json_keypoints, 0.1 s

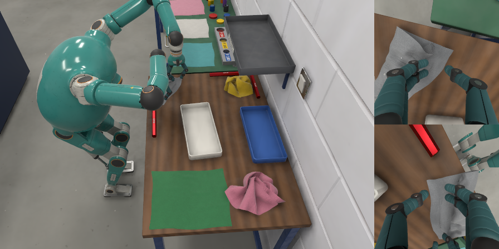R 384 -85 41, -1 0 -100, -86 52 1, 32, tips 0 -25 145, 12 24 147, -12 24 146. L 469 66 40, -1 1 -100, 99 17 -1, 31, tips 0 25 145, 12 -24 147, -12 -24 147. Base. Camera 460 -1210 1045, 3 68 -74, 100 -6 -1
{"right": {"points": [385.1, -85.0, 161.3, 406.6, -98.1, 41.2, 362.3, -71.4, 41.5], "thumb": [0.0, -24.8, 145.2], "index": [11.5, 23.8, 146.5], "middle": [-11.5, 24.1, 146.3]}, "left": {"points": [470.1, 65.5, 160.2, 494.6, 70.4, 40.0, 443.9, 61.8, 40.3], "thumb": [0.0, 24.5, 145.4], "index": [11.5, -24.0, 146.9], "middle": [-11.5, -24.0, 146.9]}, "base": [0.0, 0.0, 0.000]}

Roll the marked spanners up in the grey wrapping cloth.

{"right": {"points": [385.1, -82.9, 158.9, 404.3, -99.0, 38.7, 364.7, -66.3, 39.0], "thumb": [0.0, -24.5, 145.4], "index": [11.5, 22.9, 146.1], "middle": [-11.5, 23.8, 146.1]}, "left": {"points": [471.3, 67.5, 158.8, 494.9, 75.3, 38.6, 445.7, 59.6, 39.0], "thumb": [0.0, 25.6, 145.8], "index": [11.5, -24.9, 147.1], "middle": [-11.5, -24.1, 147.2]}}
